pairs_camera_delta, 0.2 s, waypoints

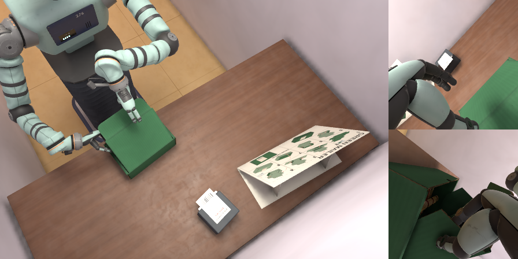R -322 65 1198, 80 53 28, 43 -83 35, 0, tips 13 21 104, 17 33 102, 4 32 101. L -228 -59 1096, -1 40 92, -60 -74 31, 60, tips 13 -3 105, 18 -75 105, 3 -76 105. Base. Camera 2051, 3 -37 -93

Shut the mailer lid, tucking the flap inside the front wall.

R: position x=+0 y=+1 z=+1 rotation rx=+0.4 ry=-0.5 rz=-0.1 thumb thumb_x=+7 thumb_y=+24 thumb_z=-8 index index_x=-4 index_y=-21 index_z=-16 middle middle_x=+0 middle_y=-3 middle_z=-2 | L: position x=-4 y=+8 z=+29 rotation rx=+5.6 ry=-4.7 rz=-0.1 thumb thumb_x=+0 thumb_y=+0 thumb_z=+0 index index_x=+0 index_y=+0 index_z=+0 | base forward=+0 left=+0 turn_left=+0.0
